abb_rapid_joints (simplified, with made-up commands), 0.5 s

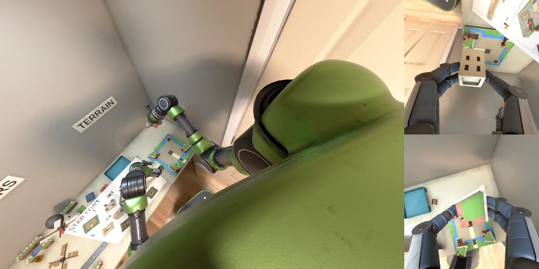R joints -3 14 100 42 -90 83, 638 -112 1122, 49 7 -87, 15 -99 0, 45, tips 0 -31 145, 12 31 147, -12 31 146. L joints -29 -19 132 -15 -68 -120, 397 22 1096, 15 -45 -88, 94 34 -1, 35, tips 0 26 145, 12 -26 146, -12 -26 146. Torso joints 820. Base. Camera 86 -46 1809, 38 -30 -87, -62 -78 0
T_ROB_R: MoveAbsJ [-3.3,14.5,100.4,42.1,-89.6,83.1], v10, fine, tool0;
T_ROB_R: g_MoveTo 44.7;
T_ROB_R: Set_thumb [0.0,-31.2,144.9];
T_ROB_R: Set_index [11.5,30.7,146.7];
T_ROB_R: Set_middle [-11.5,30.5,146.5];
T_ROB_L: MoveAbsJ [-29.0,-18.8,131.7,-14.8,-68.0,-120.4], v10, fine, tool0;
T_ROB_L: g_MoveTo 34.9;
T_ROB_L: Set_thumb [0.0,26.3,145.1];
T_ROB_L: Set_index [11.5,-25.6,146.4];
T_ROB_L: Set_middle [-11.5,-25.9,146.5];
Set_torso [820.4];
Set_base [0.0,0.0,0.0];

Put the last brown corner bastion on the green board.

T_ROB_R: MoveAbsJ [-3.6,14.5,100.4,41.9,-89.5,83.2], v80, fine, tool0;
T_ROB_R: g_MoveTo 29.9;
T_ROB_R: Set_thumb [0.0,-18.9,141.9];
T_ROB_R: Set_index [11.5,18.1,143.7];
T_ROB_R: Set_middle [-11.5,19.7,144.4];
T_ROB_L: MoveAbsJ [-28.7,-19.0,131.8,-14.5,-67.8,-120.7], v80, fine, tool0;
T_ROB_L: g_MoveTo 20.1;
T_ROB_L: Set_thumb [0.0,14.3,142.0];
T_ROB_L: Set_index [11.5,-14.7,143.4];
T_ROB_L: Set_middle [-11.5,-15.9,144.2];
Set_base [6.6,-27.2,-0.7];
